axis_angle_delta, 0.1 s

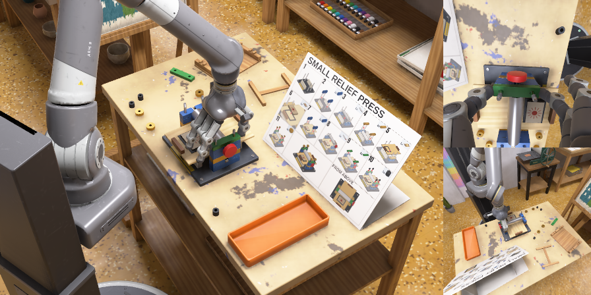R 464 -129 121, -2 0 -100, -92 38 2, 85, tips 0 -56 176, 30 95 176, 0 52 178, -30 94 177. Base. Camera -530 -834 1305, 57 41 -71, 58 -81 0

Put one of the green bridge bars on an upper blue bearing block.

position: 0.0 0.0 -0.1; rotation: 0.06 -0.71 -0.70 0.1; thumb: 0.0 -0.1 0.0; index: 0.0 0.0 0.0; middle: 0.0 0.1 0.1; ring: 0.0 0.1 0.0
base: 0.0 0.0 0.0
